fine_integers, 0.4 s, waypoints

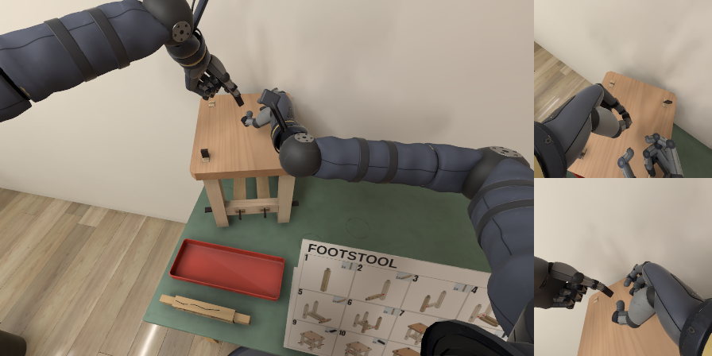R 611 -79 365, 70 59 -40, 70 -69 19, 18, tips 17 24 107, 17 69 107, 6 43 74, -10 40 66, -21 39 60. L 652 -41 386, -3 -64 -77, -80 -45 40, 0, tips 16 -37 124, 16 -53 126, 6 -45 62, -10 -43 56, -22 -42 51. Base. Head -11 51. Camera 125 -15 710, 62 -13 -77, -20 -98 0
61087,-7910,36518,-21809,-10662,-15337,1761,1718,2368,10677,1731,6926,10743,616,4333,7420,-1004,4048,6611,-2113,3936,5977,65166,-4077,38631,22211,-11177,3624,0,1561,-3680,12366,1640,-5274,12577,622,-4501,6237,-981,-4293,5594,-2185,-4179,5069,0,0,0,-1998,8859

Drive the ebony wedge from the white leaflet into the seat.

61100,-7923,36492,-21807,-10663,-15335,1778,1710,2360,10680,1754,6860,10738,618,4338,7382,-1020,4019,6523,-2086,3940,5951,71534,-564,37505,21243,-17413,3846,39,1727,-4542,12080,1798,-4328,12248,622,-4505,6230,-992,-4316,5589,-2149,-4181,5059,0,-2,1,-1983,8860
